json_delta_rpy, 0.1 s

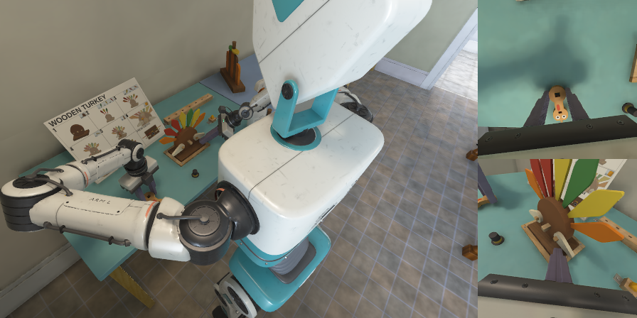R 560 -106 33, 44 58 -68, 80 -60 1, 0. L 450 227 23, 1 0 -100, 32 -95 1, 42. Base. Camera -101 334 820, 45 -48 -75, -66 -74 7

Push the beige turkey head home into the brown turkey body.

{"left": {"position": {"x": -0.5, "y": -0.1, "z": 4.7}, "grip": 0.25}}
